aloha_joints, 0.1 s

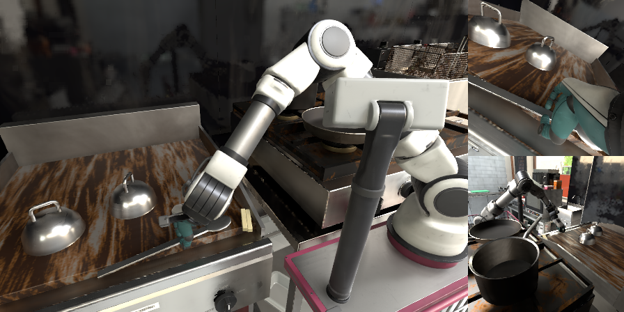R joints -47 44 45 105 -84 63 136, 484 490 8, -1 13 -99, 100 7 0, 5, tips 18 32 107, 20 60 108, 6 45 63, -10 43 55. Camera -6 533 497, 83 -32 -46, -36 -93 -1
[-0.826, 0.771, 0.781, 1.835, -1.469, 1.099, 2.381, 0.06, 0.018, 0.032, 0.107, 0.020, 0.060, 0.108, 0.006, 0.045, 0.063, -0.010, 0.043, 0.055]

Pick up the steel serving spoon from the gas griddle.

[-0.837, 0.756, 0.795, 1.868, -1.465, 1.084, 2.391, 0.00, 0.019, 0.040, 0.102, 0.020, 0.050, 0.102, 0.006, 0.045, 0.063, -0.010, 0.042, 0.056]
